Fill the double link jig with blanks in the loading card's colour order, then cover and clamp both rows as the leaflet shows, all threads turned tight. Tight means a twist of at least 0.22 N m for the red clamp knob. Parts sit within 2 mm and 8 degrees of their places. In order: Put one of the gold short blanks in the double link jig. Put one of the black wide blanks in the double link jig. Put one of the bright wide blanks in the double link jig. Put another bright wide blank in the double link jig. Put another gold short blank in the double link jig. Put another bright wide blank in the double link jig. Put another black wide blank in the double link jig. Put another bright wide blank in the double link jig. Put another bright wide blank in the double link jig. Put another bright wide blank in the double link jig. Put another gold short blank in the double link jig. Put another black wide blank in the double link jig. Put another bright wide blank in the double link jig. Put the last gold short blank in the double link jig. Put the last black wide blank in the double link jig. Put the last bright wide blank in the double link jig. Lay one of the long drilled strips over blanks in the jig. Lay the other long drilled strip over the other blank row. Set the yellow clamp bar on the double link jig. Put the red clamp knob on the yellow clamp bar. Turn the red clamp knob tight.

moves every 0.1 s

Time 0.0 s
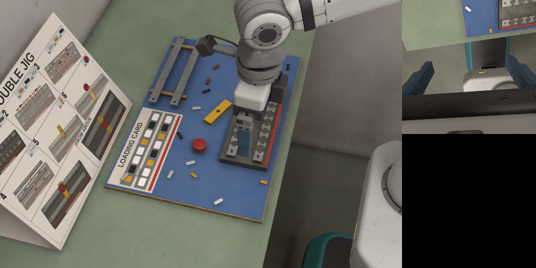C550 R521676398501600500532500595110e612603409

R500500500500500500460
R499502501500501500460
R496505503500502500460
R491513507500504500460
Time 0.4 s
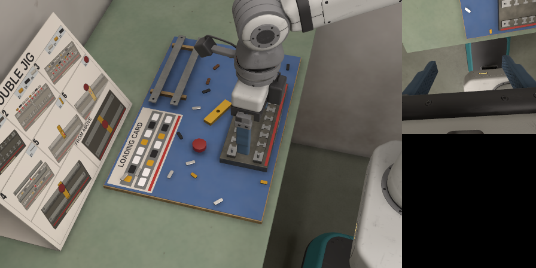C550 R520677399501600500534500594094e611603409

R486523511500506501460
R482533515500507501460
R479539517500507500460
R477544519500507500460
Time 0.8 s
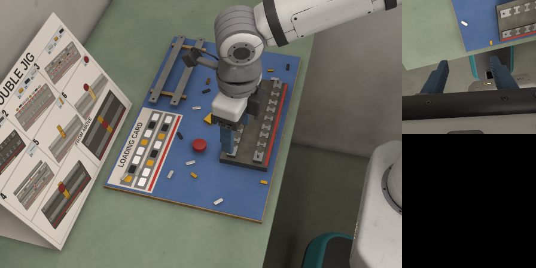C550 R513689404500600500542500591062e602604409

R476548519500507500460
R477550519500507500465
R477551519500507501500
R476551519501507501500
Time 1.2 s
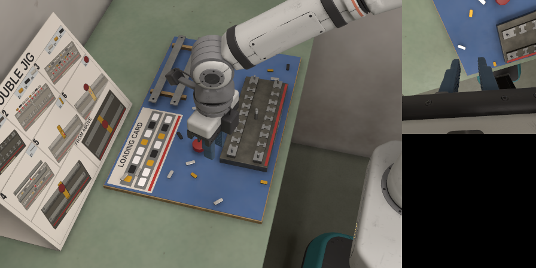C550 R502712413500600499552500585022e586607410

R477549519501507501500
R478547518500507500500
R480543516500507501500
R485537512500506501500
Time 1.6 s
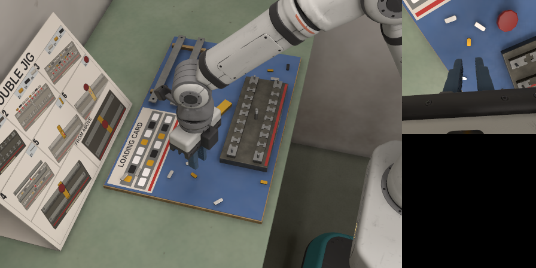C550 R494731420500600500560500580018e568614413

R490530508500505501500
R495519504
R498508502
R500501500
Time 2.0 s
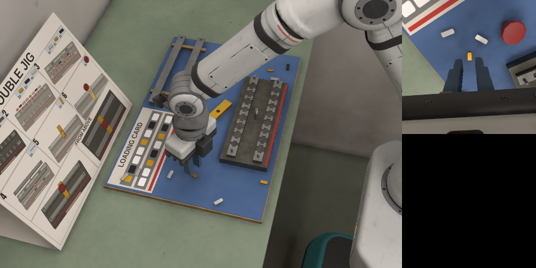C550 R492738421500600500563500578018e562618415

hold
hold
R500501500
R500503500500501500500
R500506500500502500500
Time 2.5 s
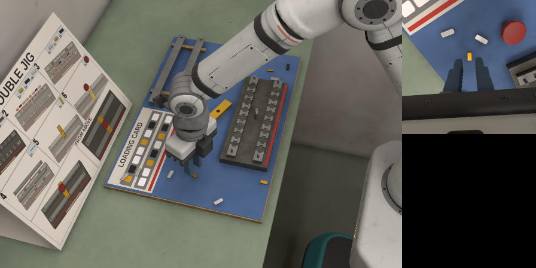C550 R492738421500600500563500578018e561618415

R500506500500503500500
R500506501
R500505501501502500500
R500506500500502500500
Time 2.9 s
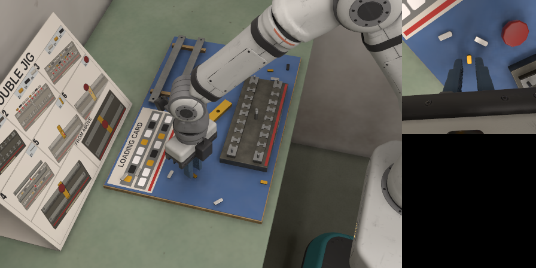C550 R492741422500600500566500575018e560619415

R501506500500503500500
R501506500
R500506500500502500500
R500505500
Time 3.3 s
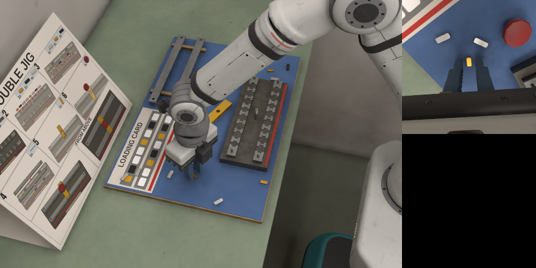C550 R492744421500600500568500573018e558620415

R500504501
R500502500
R500502500
R500503500
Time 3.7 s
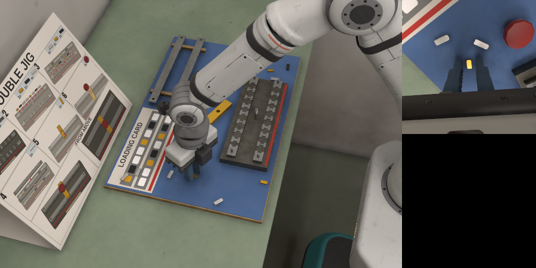C550 R492745421500600500569500573018e557620415

R500503500
R500503500
R500500500
hold
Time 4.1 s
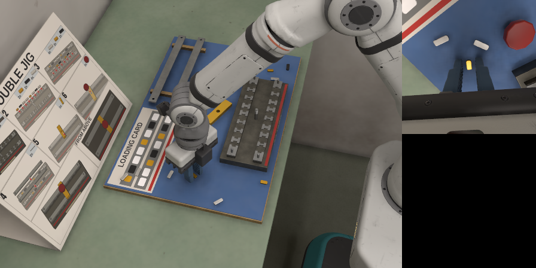C550 R492745422500600500569500573018e557620415

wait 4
R500499500
R500498500500500500482
hold
hold
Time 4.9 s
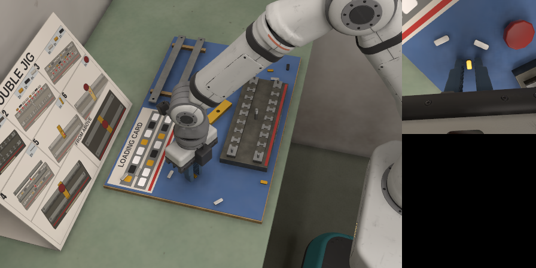C550 R492745422500600500569500573011e557620415

hold
hold
hold
hold
R501496500
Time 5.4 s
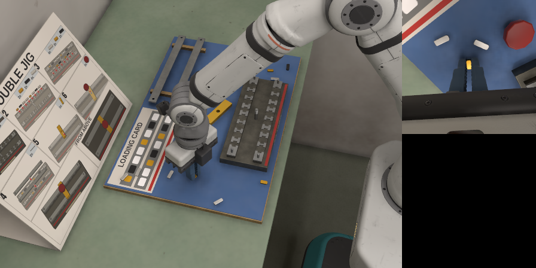C550 R492745422500600500569500573007e557620415

R501492500
R500486500
R500483500
R500487500
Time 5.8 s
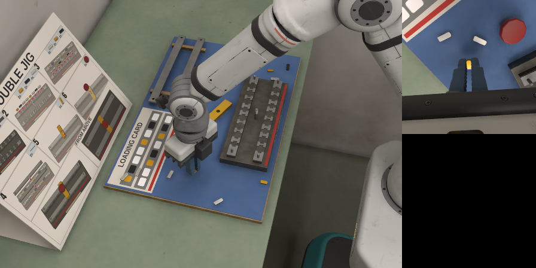C550 R492739422500600500569500573007e560618415

hold
hold
hold
R503496502500506500500
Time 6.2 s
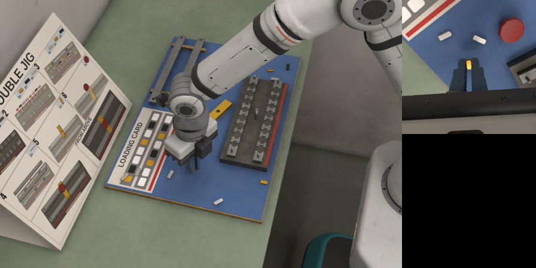C550 R492739422500600500569500572007e561618415

R507492505500512500500
R513489510500520500500
R519489514500526500500
R524489517500530500500
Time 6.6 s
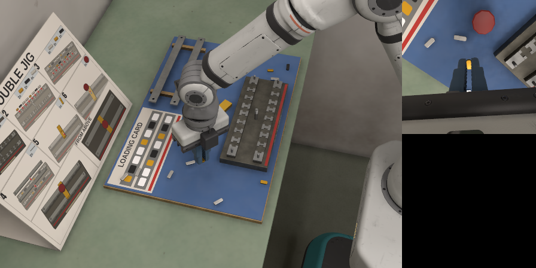C550 R498735426500600500588500548007e566615416

R527489520500531500500
R528492521500531499500
R528496521500531499500
R526500519500531500500
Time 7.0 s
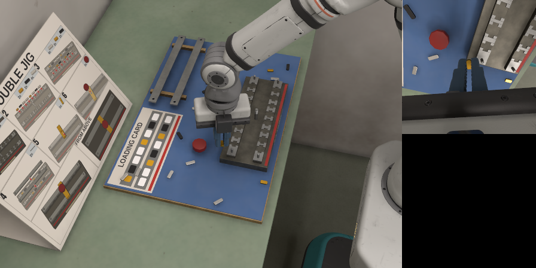C550 R509732435500600500600500505007e575611418

R522502516500530500500
R516506511500524500500
R510509507500516500500
R504507504500508500500
